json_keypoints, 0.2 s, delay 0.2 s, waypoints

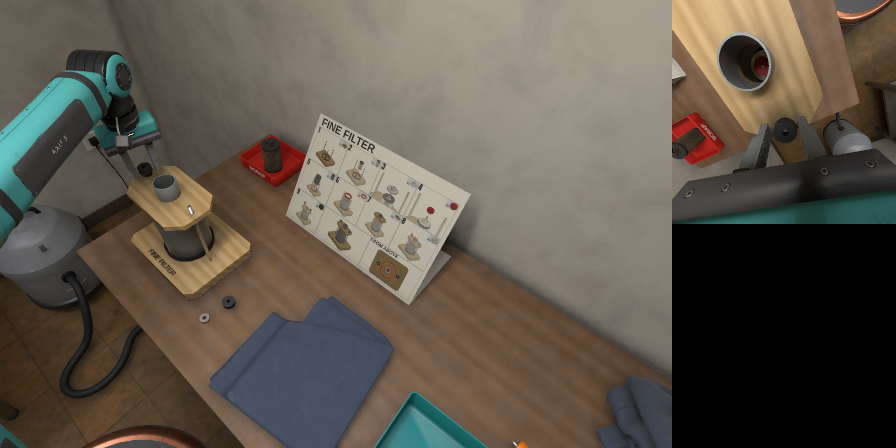R 630 273 1055, 0 -1 -100, -92 39 -1, 38. Base. Camera 281 -432 1654, 56 33 -76, 52 -85 1
{"arm": {"points": [629.7, 273.9, 1175.1, 656.7, 261.7, 1055.2, 603.4, 284.5, 1054.9]}, "base": [0.0, 0.0, 0.000]}

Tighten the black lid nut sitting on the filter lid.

{"arm": {"points": [629.7, 272.6, 1175.4, 654.3, 288.2, 1055.4, 605.0, 257.9, 1055.4]}, "base": [0.0, -0.3, -0.001]}
